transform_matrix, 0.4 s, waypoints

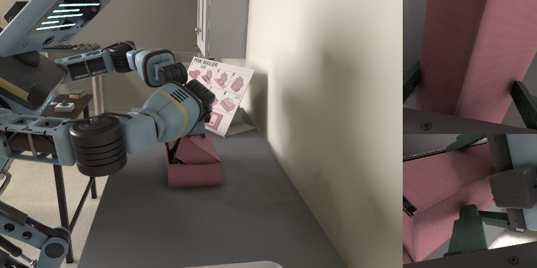R 608 -53 162, 5 73 -68, -2 68 73, 0. L 595 4 112, 18 0 -98, 98 -1 18, 110. Base. Camera 452 -1083 538, 17 92 -35, 99 -17 2
right matrix: -0.999 -0.022 0.049 0.608 0.022 0.679 0.734 -0.053 -0.049 0.734 -0.677 0.162; gripper: 0.000
left matrix: 0.013 0.983 0.181 0.595 1.000 -0.013 0.000 0.004 0.003 0.181 -0.983 0.112; gripper: 0.110
base: 0.000 0.000 0.000

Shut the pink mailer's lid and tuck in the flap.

right matrix: -0.999 -0.021 0.044 0.601 0.018 0.682 0.731 -0.053 -0.046 0.731 -0.681 0.152
left matrix: 0.007 0.984 0.180 0.611 1.000 -0.007 -0.001 0.003 0.001 0.180 -0.984 0.105
